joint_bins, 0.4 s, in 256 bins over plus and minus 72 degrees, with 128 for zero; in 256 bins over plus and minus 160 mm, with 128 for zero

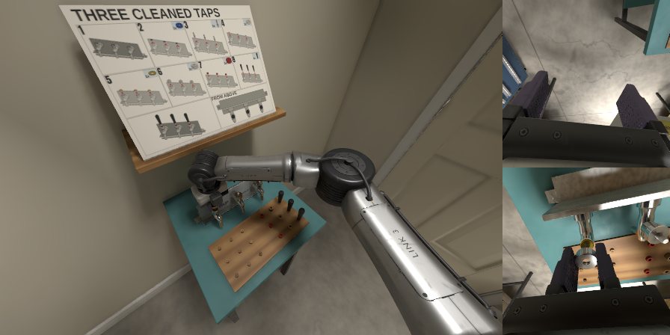R joints 94 14 -99 80 -88 81 -132, 585 -10 945, 7 2 -100, 31 -95 0, 27. L joints -6 122 28 121 127 -89 40, 356 353 1175, 0 0 -100, 0 -100 0, 94. Torso joints 351. Base. Head -19 44. Camera 238 -27 1424, 68 -23 -69, -32 -95 0

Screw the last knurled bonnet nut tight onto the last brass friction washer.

126 125 128 122 132 132 124 0 128 128 128 128 128 128 128 255 128 128 128 128 128 128
